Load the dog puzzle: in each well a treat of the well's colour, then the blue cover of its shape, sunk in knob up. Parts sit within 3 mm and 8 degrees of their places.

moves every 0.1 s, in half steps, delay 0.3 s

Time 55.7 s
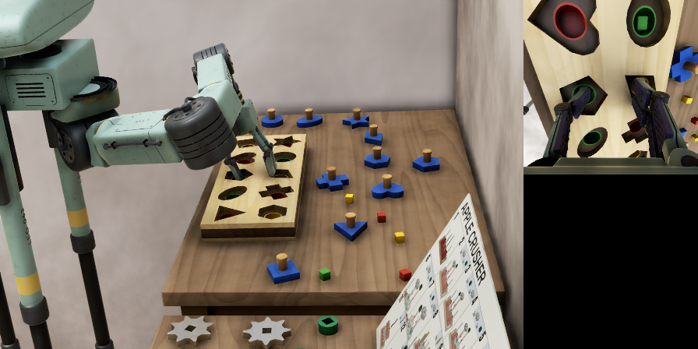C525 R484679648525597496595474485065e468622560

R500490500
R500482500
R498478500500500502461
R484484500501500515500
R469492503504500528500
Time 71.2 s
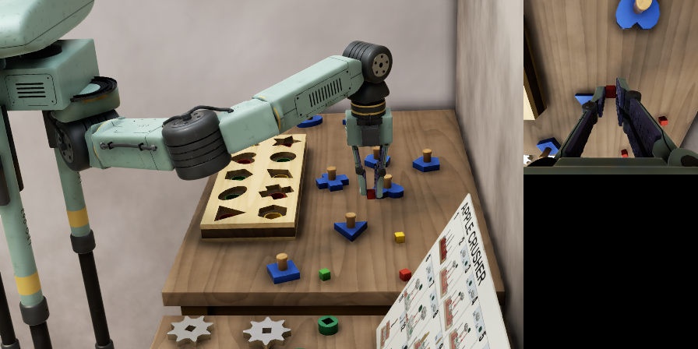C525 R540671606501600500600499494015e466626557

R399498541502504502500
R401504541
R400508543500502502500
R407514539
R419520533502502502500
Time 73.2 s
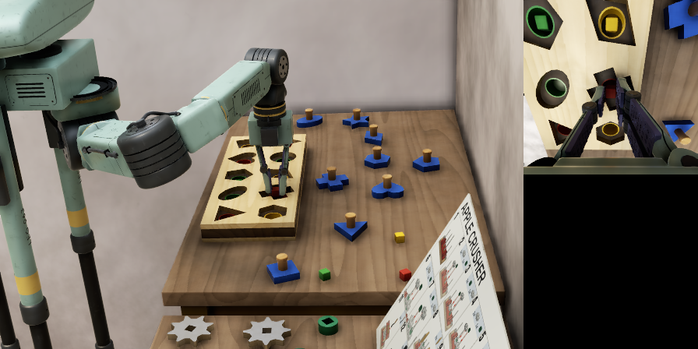C525 R496677624500600500600500491015e450623547

hold
hold
R500500500500486500540
R500500500500466500540
R500500500500444500540
R500500502500428500537
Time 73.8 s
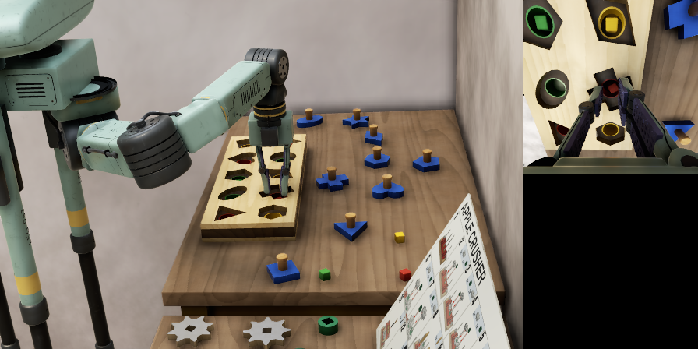C525 R496677624500600500600500491022e450624547

R500502500500420500500
R500502500500418500500e504516499
R500500500500418500500e498496500
R502498502500420500500
R506496510507440495500
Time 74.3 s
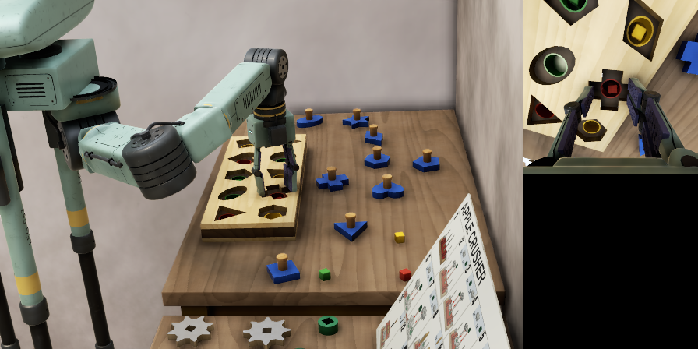C525 R496677624500600500592500539055e452629546

R510496521517458489500
R513492525521470488500
R512492527521472488500
R512492527521474488500
R511496525521476488500
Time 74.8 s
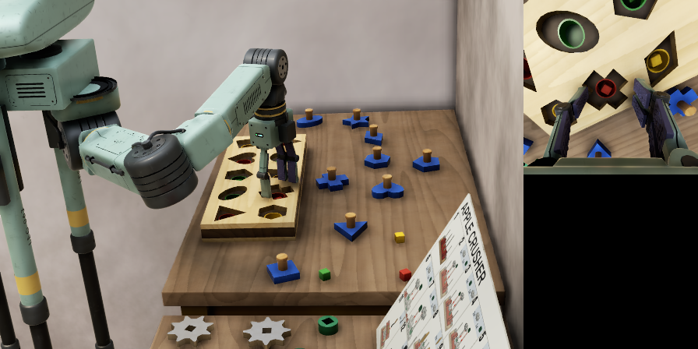C525 R497676626503600506555494583066e452633545

R507510516514484493500
R503524507
R500526500
R502516498500502500500
R504508499500514500500
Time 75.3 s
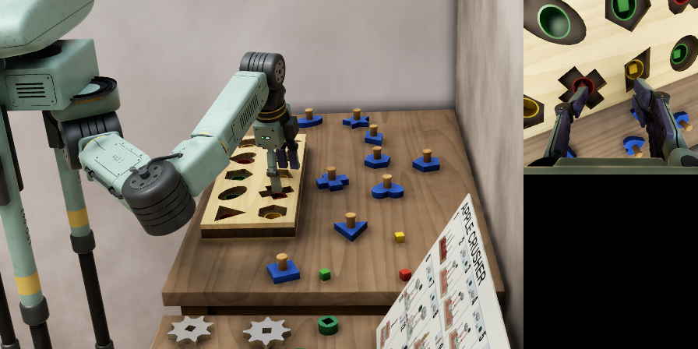C525 R499675632509597524534475590066e450643543

R507504497500530500500
R509504498500538498500
R509504496500540498500
R507504495502540500500
R508504493502540500500
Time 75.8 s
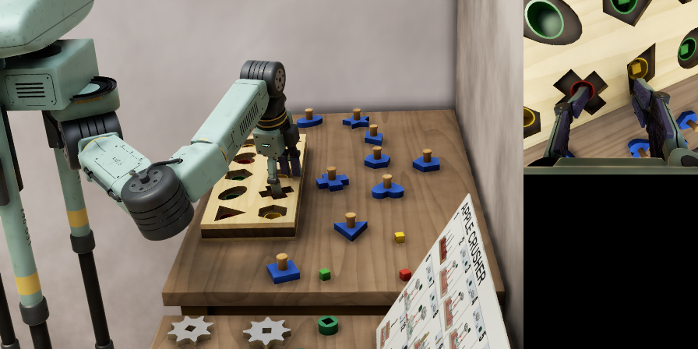C525 R500679632511597523542475587066e449644543

R508504494502540500500
R508502494500538498500
R505502497500524498500
R500500498
R500498500
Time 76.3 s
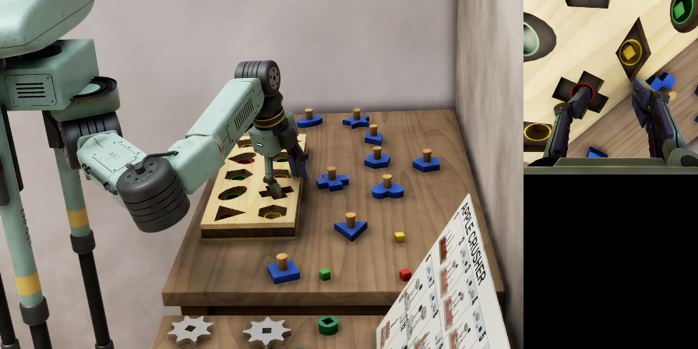C525 R502679631518597518569474567065e448640543

R500496500
R500484500
R498474498498500502461
R486478489491500512500
R474488478483500523500
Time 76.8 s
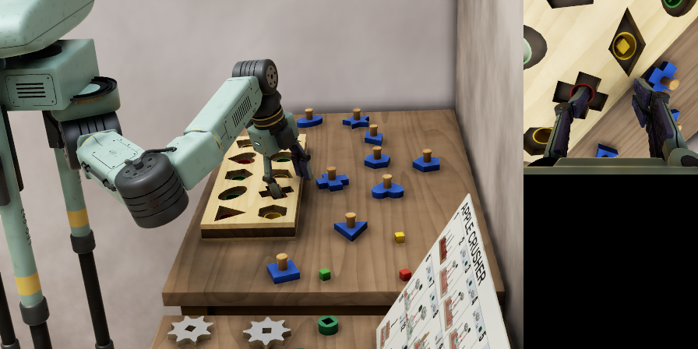C525 R503678630521597516576474560066e448638543

R467496472477502528500
R467496472477500528500
R479498483485500519500
hold
hold
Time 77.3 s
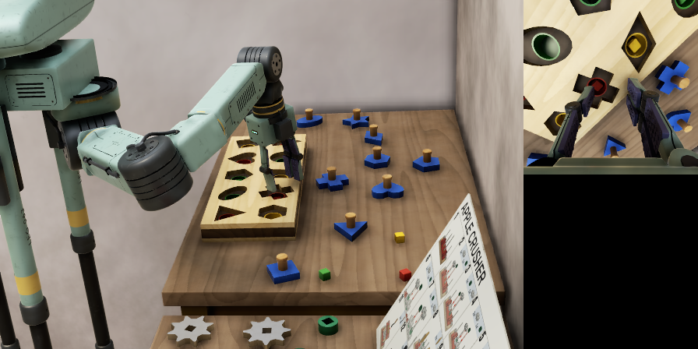C525 R498674626508599506578490561044e450631545

R500500500
R502500498
R510500492500502500500
R522500482500506500500
R544500467500510500500
R566498451500514500500
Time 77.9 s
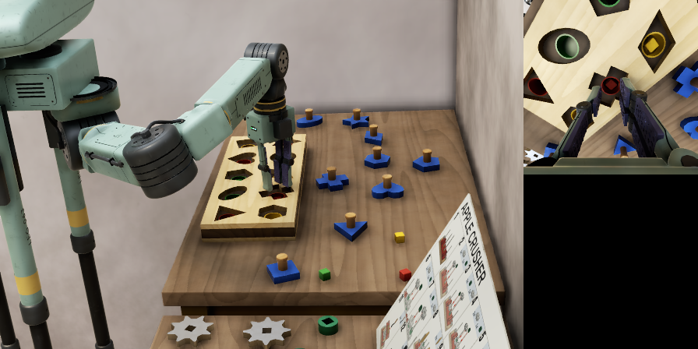C525 R496674624500600500579500562027e452628547

R581498438500520498500
R587500433500524498500
R591500430500530500500
R591500432500534500500
R591500432498538498500
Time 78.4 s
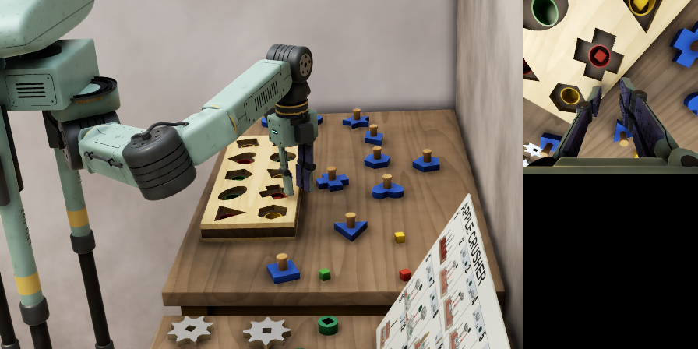C525 R508674615500600500585500553027e452628546

R591500430498538498500
R593500433498534498500
R591502434498528498500
R586508437498522498500
R576514443498518498500
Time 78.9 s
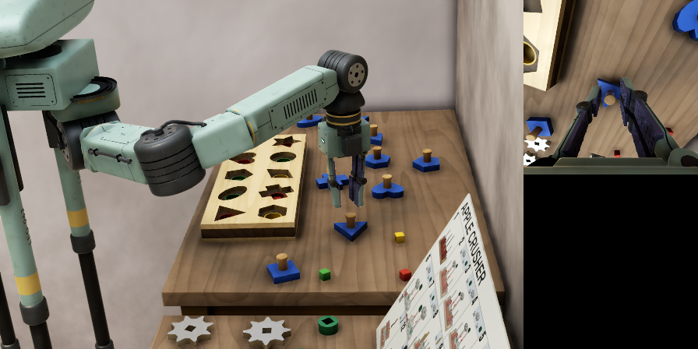C525 R531674597499600501597501526027e457628549

R551522464498512498500
R527524481498508498500
R510518494
hold
hold
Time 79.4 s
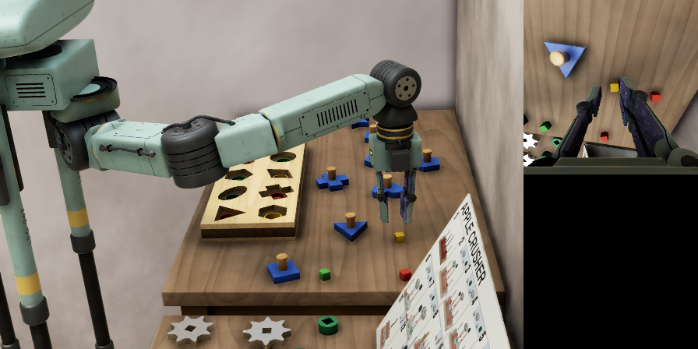C525 R551677583499600501600501508027e466629556

hold
hold
hold
R500498502
hold
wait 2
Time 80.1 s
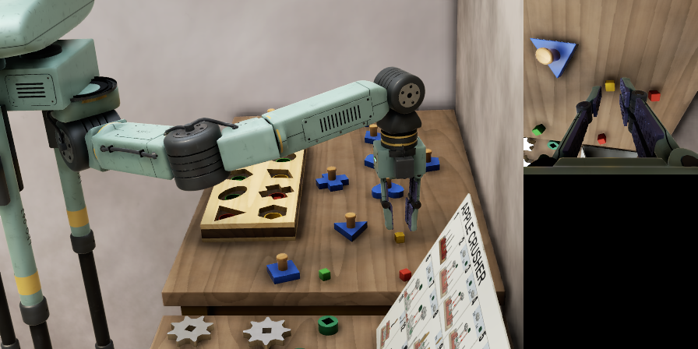C525 R552679582500600500600500506027e466630556

R498508500500496500500
R498518500500492500500
R498526498500492500500
R500526498500494500494
R500518498
R500510500
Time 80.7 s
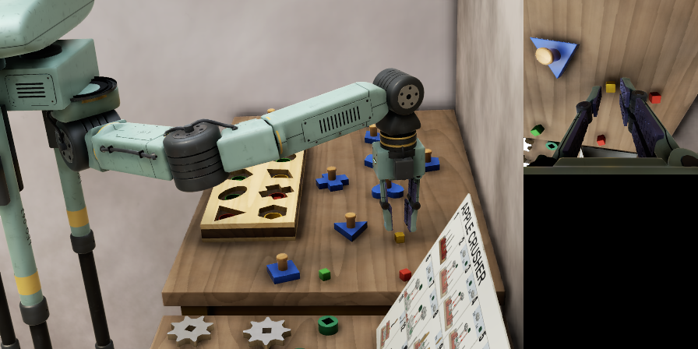C525 R551680582500600500600500509027e466631556

R500504500
hold
R500500500500500500491
hold
hold
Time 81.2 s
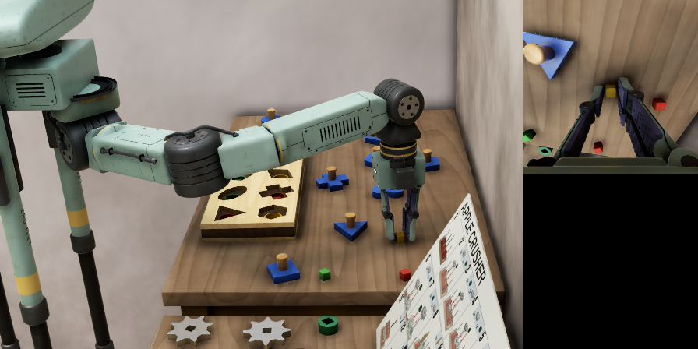C525 R551684582500600500599500511021e466633555

hold
R500498500
R500486500500500500496
R498470502
R487448505500502500500
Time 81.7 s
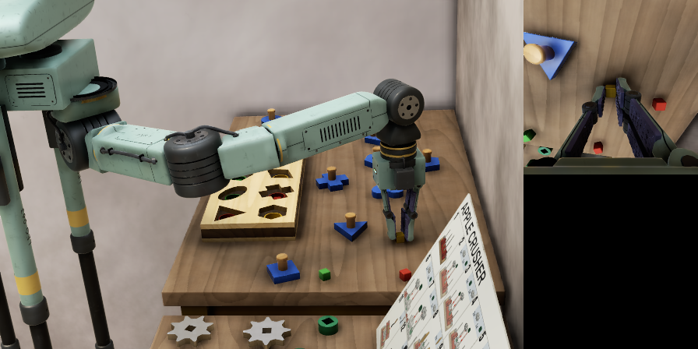C525 R551684582500600500599500511015e466633555

R469432510
R440432519500504500500
R416448528500506500500
R398468535502510502500e430460464
R391484537502512502500e426460465
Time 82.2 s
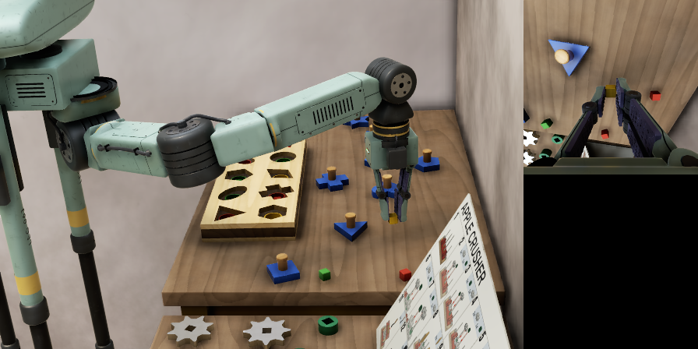C525 R547673583501600500599499510015e464628554

R387496538502514502500
R391500539502514502500
R389504539502514502500
R391506537502512502500
R396512536502512502500
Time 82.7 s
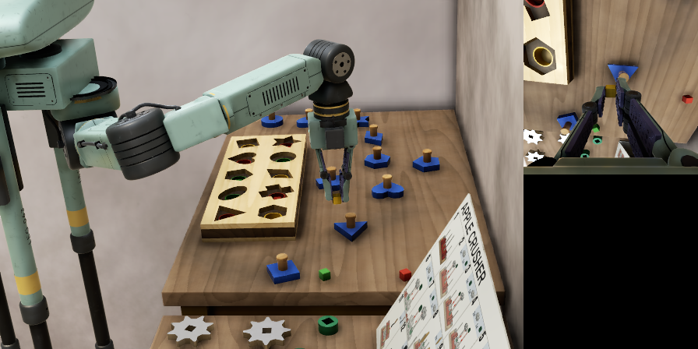C525 R521667593501600499600499501015e447619546

R409518531502508502500
R438524521502506502500
R469524511
R488518506
hold
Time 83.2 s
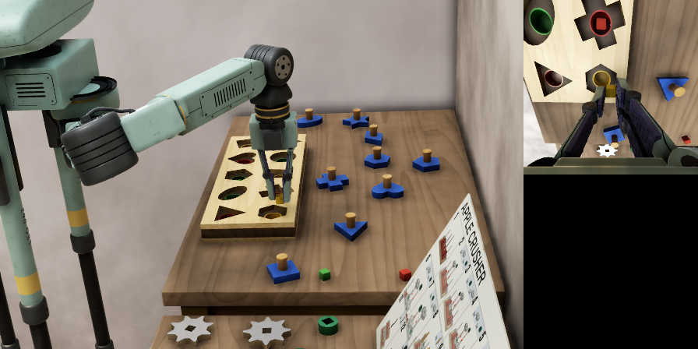C525 R496670601501600499600499492015e431618540

hold
hold
R500508500
R500514500
R500520500
R500518500
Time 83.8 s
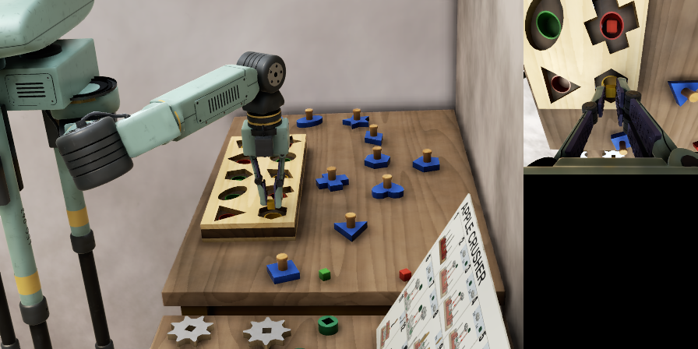C525 R493672602500600500600500491015e429619539

R500514500
R500506500500500500510
R500502500500502500507
hold
R500500500500500500500
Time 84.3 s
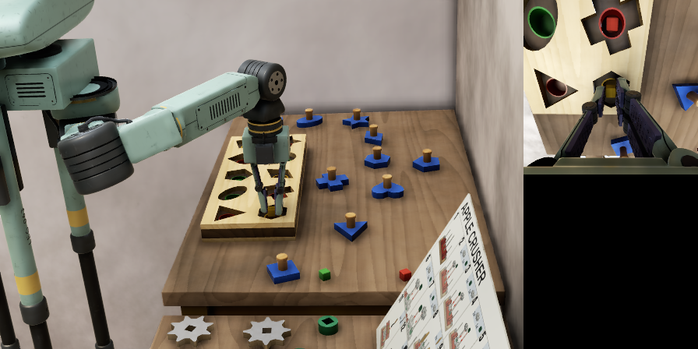C525 R493676602500600500600500491015e429621538

hold
hold
R512496494498508491540
R523494491496518481540
R527492488495522474540
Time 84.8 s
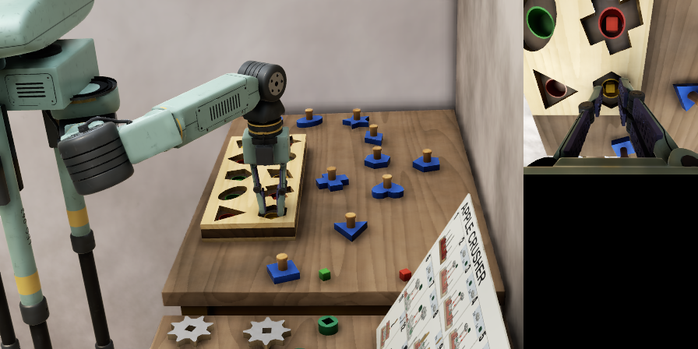C525 R493677602500600500600500490023e429621538

R525492489495522474540
R527492488495522476500
R525494489495522476500
R516510493495514485500
R507524497
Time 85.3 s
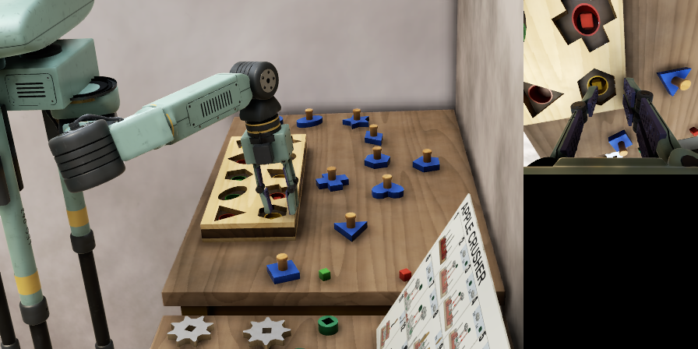C525 R498675600514599496596485477042e426619538

R500526500
R500516500
R500506502
R502504502
R503504503
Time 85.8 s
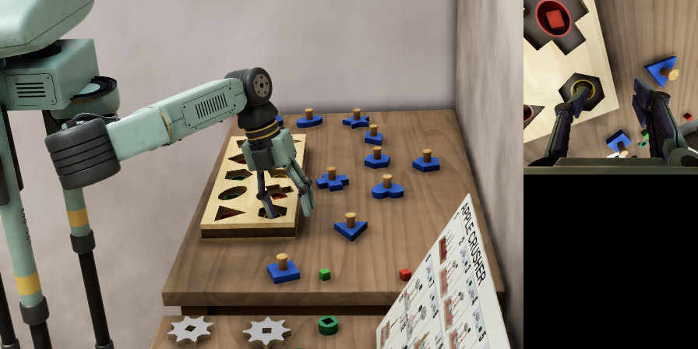C525 R501678598524597491591474468066e424619538

R503504503
R502502502
hold
R502500502
R500496502
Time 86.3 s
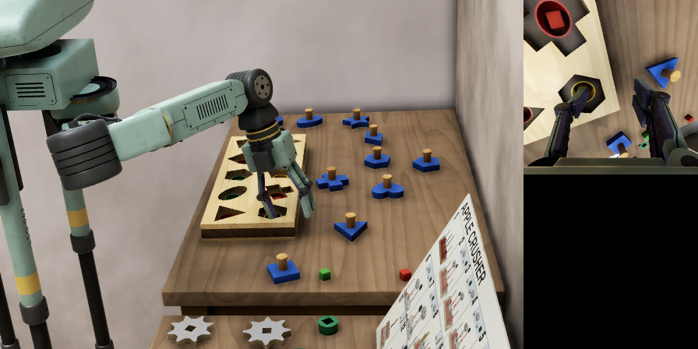C525 R502679599524597491591474469066e425619538

R500484500
R498472500502500502461
R485476505505500513500
R469490511508500526500
R460496514511500533500
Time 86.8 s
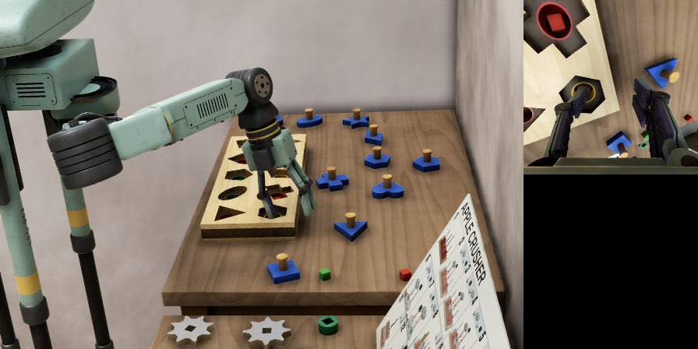C525 R502678599524597491591474469066e425619538

R462496514511500533500
R475498509507500522500
R491500504504500509500
hold
hold
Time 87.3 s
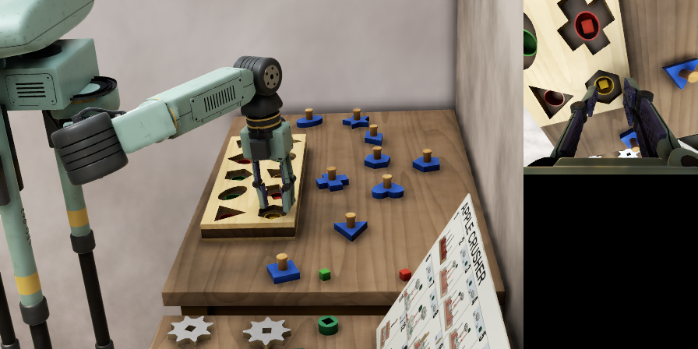C525 R495674602504600498594496467034e428617539

R510500490500498500500
R524500477500494500500
R547500455500488500500
R565500437498482500500
R581500424498474500500
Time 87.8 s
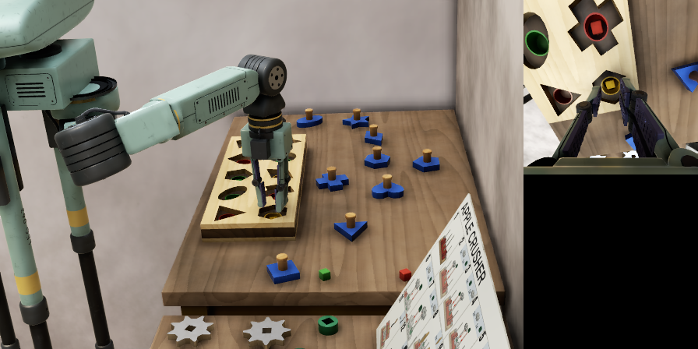C525 R494674602500600500595500468027e428618539

R583500420500468500500
R588500417500462498500
R588500417498460498500
R588502417498458498500
R589502415498458498500
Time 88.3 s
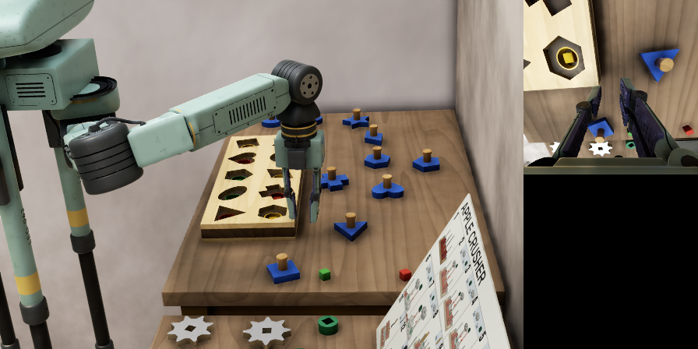C525 R510674586499600501599501485027e434623539

R589504415498460498500
R588506419498464498500
R585510423498470498500
R575516429497478497500
R552520450497484497500
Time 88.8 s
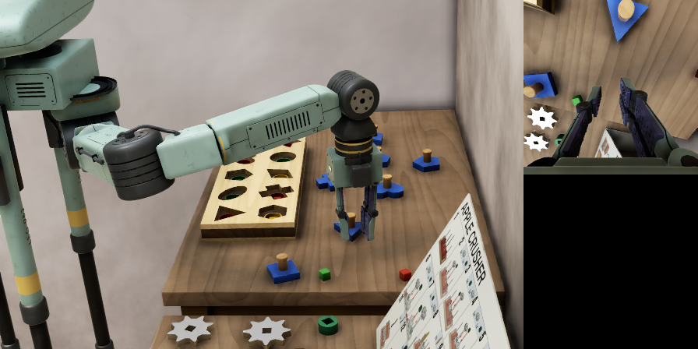C525 R532674565499600501598500521027e446627543

R534520469498490498500
R515512487
R505504495498498500500
hold
hold
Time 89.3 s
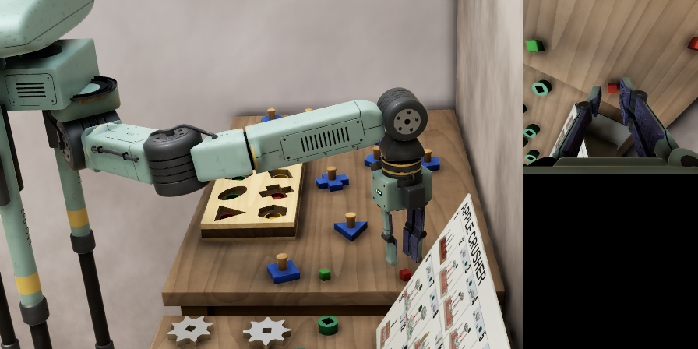C525 R548678550500600501592500538027e459630550

R500508500
R500518500
R500526500
R500526500500500500494
R500518500
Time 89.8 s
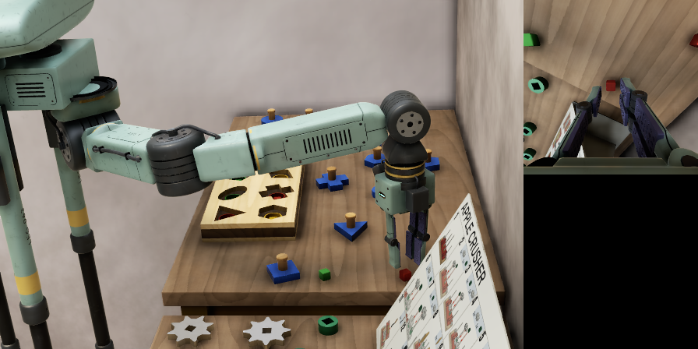C525 R549679549500600500592500539027e459630551

R500510500
hold
hold
R500500500500500500491
hold
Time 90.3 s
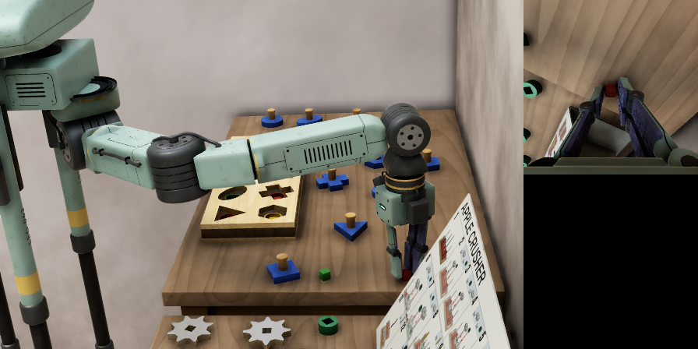C525 R549684549500600500592500539021e459633550

hold
hold
R500498500
R500488500500500500496
R498472502
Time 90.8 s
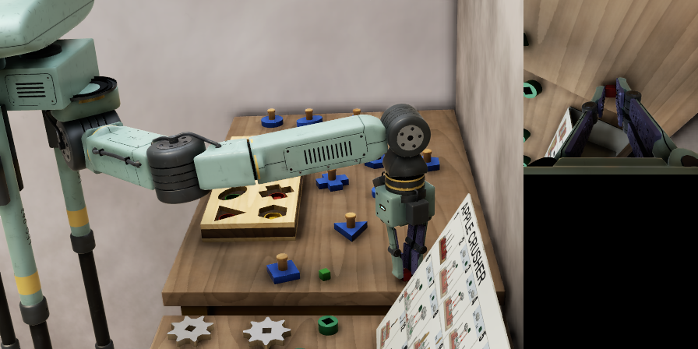C525 R549684549500600500592500539016e459633550

R488446508500502500500
R474430517500504500500
R451432534500506500500
R429448552500508500500
R413468560502510500500
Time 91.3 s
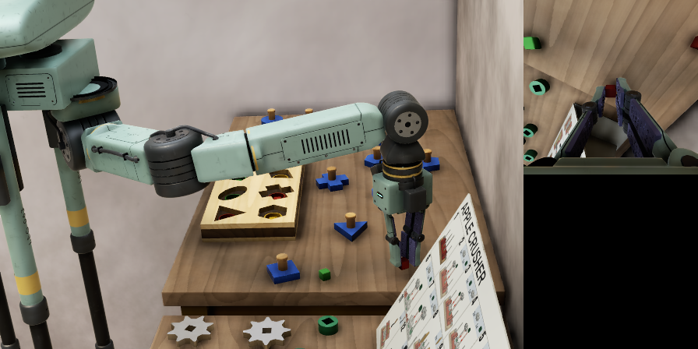C525 R547677550500600500592500539015e459630550

R408482565502512500500
R405494567502516502500
R407500567502520502500
R405502567503524503500
R405500567503524503500
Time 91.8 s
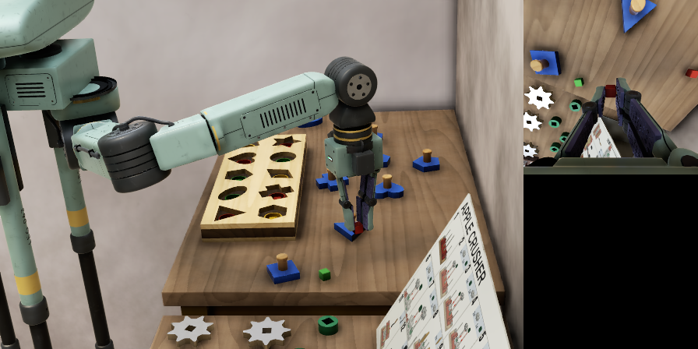C525 R528667564501600499595499531015e443623543

R406500565502524502500
R405500567502526502500
R407502567502524500500
R405502569502522500500
R405502567502518502500
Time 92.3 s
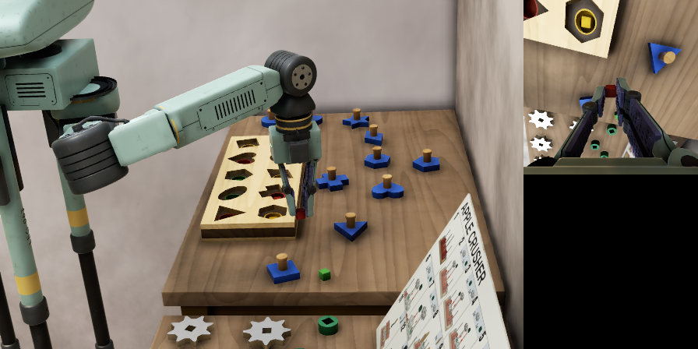C525 R504667581501600499599499511015e427621538

R405506567502514502500
R414512563502512502500
R424518555502510500500
R449524538
R473524521504504501500
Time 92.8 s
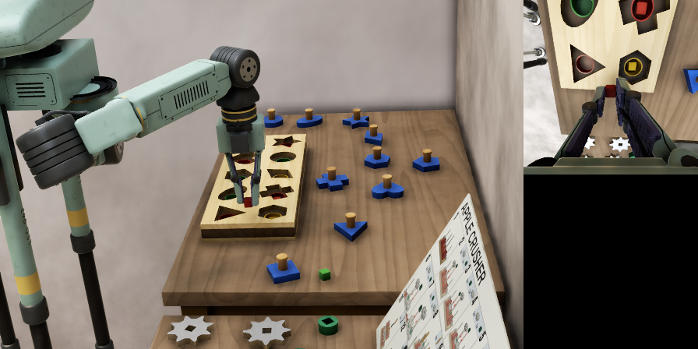C525 R480668597501600499600499495015e415617537

R492516508
R498506502
hold
R500500500
R500502500
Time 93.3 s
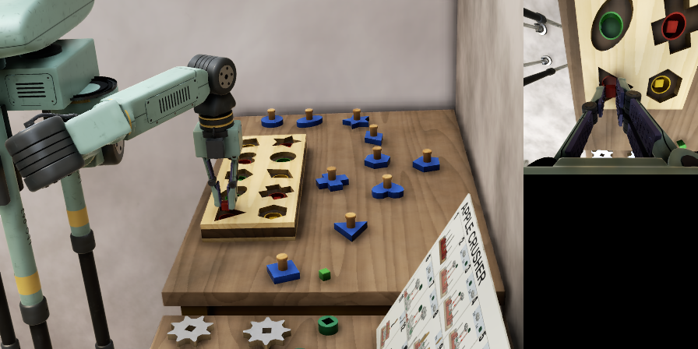C525 R471673604500600500600500490015e410617537

R500508500
R500514500
R500518500
R500518500
R500512500
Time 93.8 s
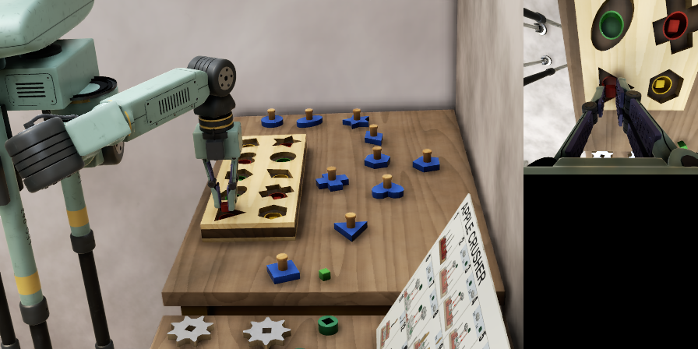C525 R471674604500600500600500490015e410618537

R500508500500500500510
R500502500500500500507
hold
hold
hold
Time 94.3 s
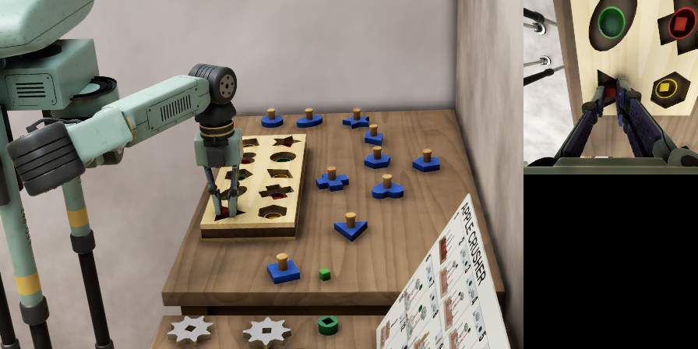C525 R471677604500600500600500490018e411619536

hold
R503490497
R508480490500498500504
R525476469500494500500
R546480449500490500500
R565488428500486500500
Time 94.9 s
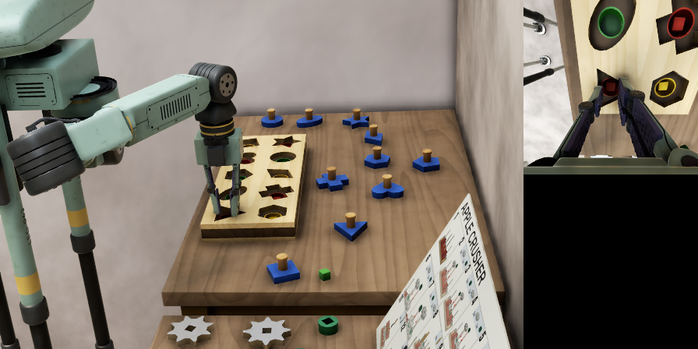C525 R471675604500600500600500490023e411619536

R573496420498480500500
R577500413498474500500
R575500412498468500500
R577500411498464500500
R576500415498464500500
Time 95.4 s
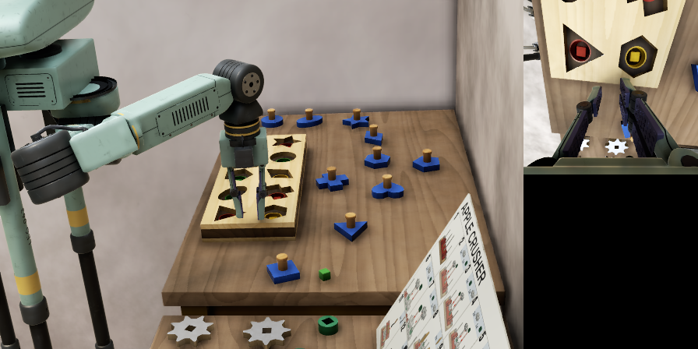C525 R485672588500600501600500503027e412622536

R579502413498464498500
R577504413498468498500
R569514421498476498500
R558526435498482500500
R538532459498486500500
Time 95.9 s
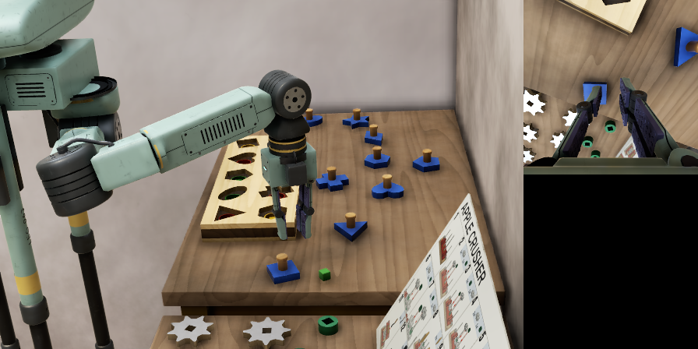C525 R505672566500600501595500533027e420628535

R519530480
R507518495498496498500
R502508500498498498500
hold
hold
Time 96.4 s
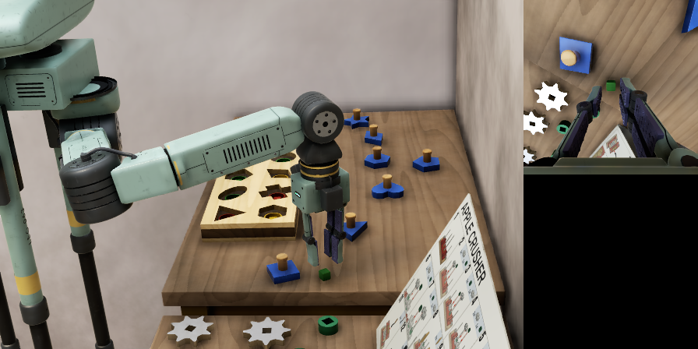C525 R515678554499600501590500544027e428632536

R500508500
R500516500500502500500
R498524500
R500524500500502500494
R500520500
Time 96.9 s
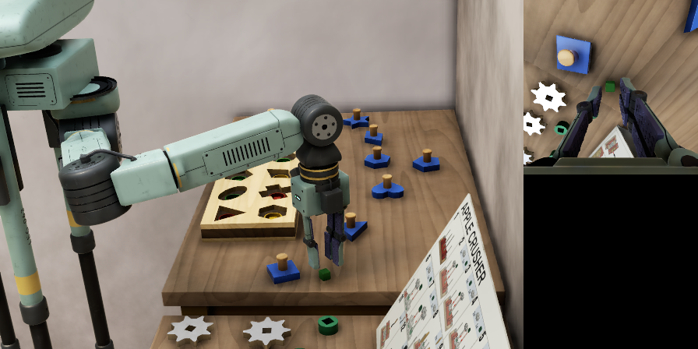C525 R515680554500600500590500545027e428633536

R500512500
hold
hold
R500500500500500500492
hold
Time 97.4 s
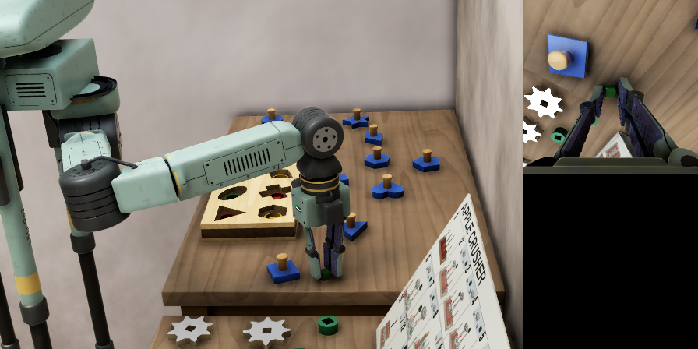C525 R515684554500600500590500543021e427635535

hold
hold
R500498500
R500486500500500500496
R500468502
R493442511
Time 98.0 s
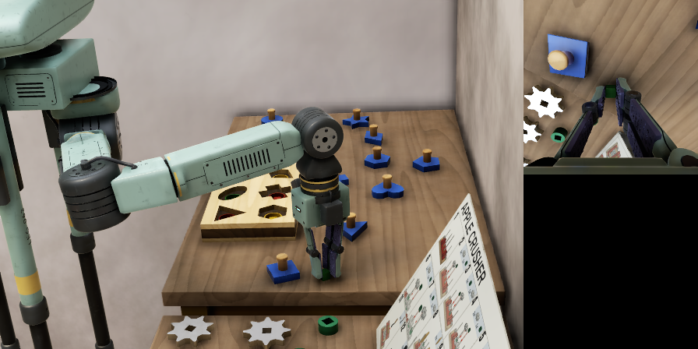C525 R515684554500600500590500543016e427635535

R486424526500504500500e492440508
R470422551500508500500e481422512
R457438574500510500500e475432511
R449460589500514500500
R446480596502518500500
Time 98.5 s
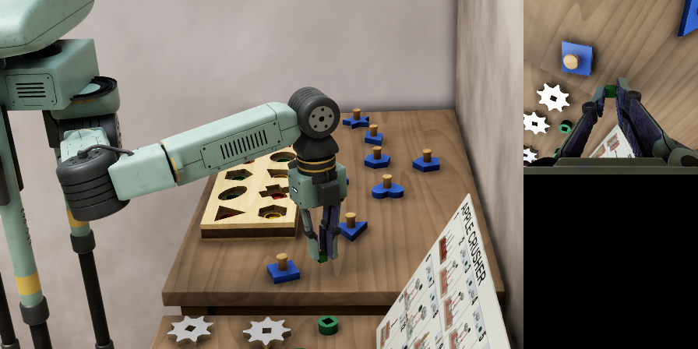C525 R514674556500600500590500543015e427629536

R443494600502522502500
R440500601502526502500e493490503
R440500603502530500500e499490504
R442500602502532500500
R442500604502530500500
